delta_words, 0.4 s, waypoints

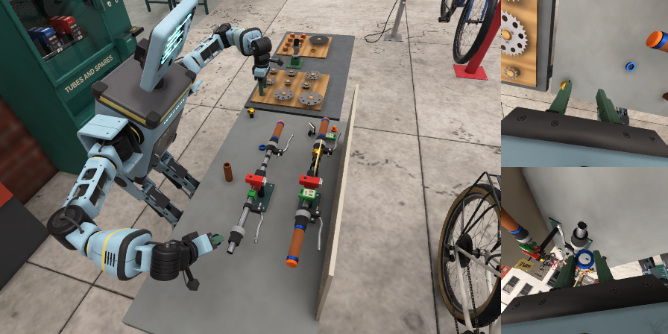R -159 791 455, 42 66 62, -82 58 -6, 33. L 13 766 1264, 0 100 -1, -29 -1 -96, 46. Base. Camera 987, -5 72 69, 100 6 0

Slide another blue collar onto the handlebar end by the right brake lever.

R right 6 down 38 near 29 tipaway 24 ccw 3 tipright 10 close 10 L down 1 tipnear 1 B500500500
